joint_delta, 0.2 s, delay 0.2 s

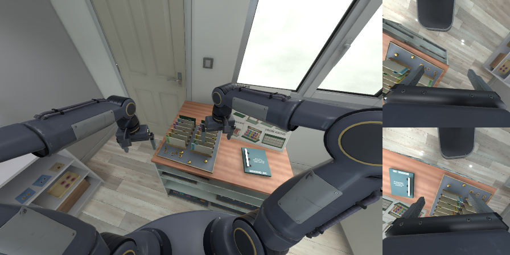R joints -11 13 7 99 -21 76 25, 411 -174 318, 0 0 -100, 0 100 0, 110. L joints -17 14 0 101 -20 72 24, 412 169 300, 0 0 -100, 0 100 0, 110. Torso joints 574. Base. Head -8 45. Camera 52 -12 770, 70 -9 -71, -13 -99 0

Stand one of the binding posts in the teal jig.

R499496501503500500501500 L499496500503500500501500 B580490613
